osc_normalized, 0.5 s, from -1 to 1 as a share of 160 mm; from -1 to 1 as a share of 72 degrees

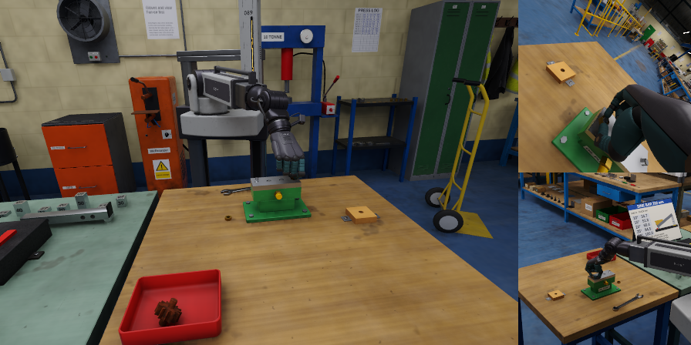R 565 390 93, -1 0 -100, 89 46 -1, 0, tips 16 34 105, 19 59 103, 7 32 75, -8 29 69, -17 30 59. Base. Camera 1295 414 394, -92 -15 -36, -15 99 -2

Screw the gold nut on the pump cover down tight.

[-0.003, -0.003, 0.000, -0.001, -0.004, -0.377, 1.00, 0.000, 0.000, 0.000, 0.000, 0.000, 0.000, 0.000, -0.002, -0.016, 0.001, -0.002, -0.013, 0.001, 0.007, -0.014, 0.000, 0.000, 0.000]
